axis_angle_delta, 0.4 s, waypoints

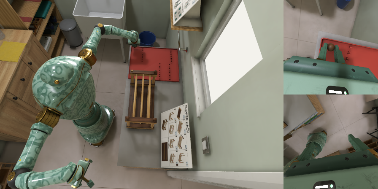R 403 -423 310, 0 0 -100, 0 -100 0, 110. L 242 733 50, -9 32 -94, 96 29 1, 23. Base. Camera 660 -317 1297, -12 41 -90, 94 35 3

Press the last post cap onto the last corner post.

right position: 0.0 0.0 0.0; rotation: -0.48 -0.85 -0.23 0.1
left position: 1.2 -3.2 4.8; rotation: 0.03 0.04 -1.00 15.4; gripper: 0.0
base: 0.0 0.0 0.0
